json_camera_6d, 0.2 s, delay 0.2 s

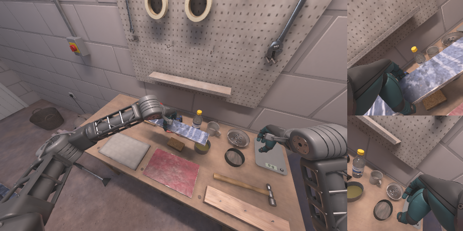R 359 119 474, 0 68 73, 41 -66 62, 36, tips 15 21 124, 21 72 125, 4 72 125, -13 72 122. L -20 43 618, 0 68 73, -48 64 -59, 67, tips 15 -6 124, 21 -87 125, 4 -88 125, -13 -87 122. Base. Head 24 47. Camera 745, 0 -68 -73
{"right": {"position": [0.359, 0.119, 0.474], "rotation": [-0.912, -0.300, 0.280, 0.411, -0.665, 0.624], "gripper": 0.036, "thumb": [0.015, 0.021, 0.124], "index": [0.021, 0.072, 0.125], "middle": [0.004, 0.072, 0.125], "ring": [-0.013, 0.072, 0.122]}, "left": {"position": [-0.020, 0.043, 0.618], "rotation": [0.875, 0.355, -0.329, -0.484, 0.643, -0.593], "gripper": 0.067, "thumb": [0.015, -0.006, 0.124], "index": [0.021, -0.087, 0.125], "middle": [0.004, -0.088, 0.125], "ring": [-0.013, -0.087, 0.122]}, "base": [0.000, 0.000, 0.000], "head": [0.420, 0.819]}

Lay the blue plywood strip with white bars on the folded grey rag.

{"right": {"position": [0.359, 0.120, 0.473], "rotation": [-0.912, -0.300, 0.280, 0.411, -0.664, 0.624], "gripper": 0.036, "thumb": [0.015, 0.021, 0.124], "index": [0.021, 0.072, 0.125], "middle": [0.004, 0.072, 0.125], "ring": [-0.013, 0.072, 0.122]}, "left": {"position": [-0.020, 0.043, 0.617], "rotation": [0.875, 0.355, -0.329, -0.484, 0.642, -0.594], "gripper": 0.052, "thumb": [0.014, -0.028, 0.122], "index": [0.021, -0.076, 0.125], "middle": [0.005, -0.082, 0.124], "ring": [-0.012, -0.084, 0.122]}, "base": [0.002, -0.095, -0.006], "head": [0.417, 0.820]}
